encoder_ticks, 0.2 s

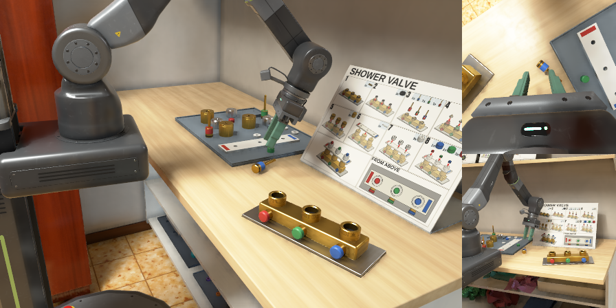R joints 4 55 83 6 65 10, 490 -74 897, -39 13 -91, 31 95 1, 40. Torso joints 539. Base. Camera 53 -951 1258, 33 86 -38, 94 -34 2
2097,2672,2995,2122,2791,2160,40,539,0,0,2048

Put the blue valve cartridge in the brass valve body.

2076,2700,2961,2094,2853,2108,40,539,0,0,2048
